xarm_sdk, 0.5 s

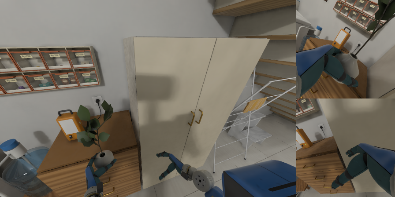R 399 -182 930, 25 80 -55, 96 -30 0, 96, tips 15 -12 123, 21 106 124, 4 106 125. L 481 93 1018, 78 -58 -22, -60 -80 -1, 78, tips 14 5 124, 21 -88 125, 3 -87 126. Base. Head -18 30. Camera 138 -28 1541, 82 -27 -50, -31 -95 0
right.set_servo_cartesian([398.9, -181.6, 929.5, 179.9, -56.7, 72.9])
right.set_gripper_position(850)
right.move_thumb(15.0, -12.0, 123.1)
right.move_index(21.2, 105.6, 124.2)
right.move_middle(4.0, 106.3, 125.3)
left.set_servo_cartesian([481.5, 92.5, 1018.2, -178.3, -77.1, -38.5])
left.set_gripper_position(690)
left.move_thumb(14.4, 5.3, 124.5)
left.move_index(20.7, -88.3, 125.2)
left.move_middle(3.4, -86.9, 126.1)
base.move(0.0, 0.0, 0.0)
head.move(-17.9, 29.9)

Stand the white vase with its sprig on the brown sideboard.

right.set_servo_cartesian([398.5, -181.3, 893.0, 179.9, -56.7, 72.9])
left.set_servo_cartesian([480.9, 92.8, 982.7, -178.3, -77.0, -38.5])
left.set_gripper_position(557)
left.move_thumb(16.8, -23.0, 127.5)
left.move_index(20.3, -69.4, 124.2)
left.move_middle(3.8, -77.4, 125.3)
base.move(0.1, -0.1, 0.0)
head.move(-17.8, 29.9)
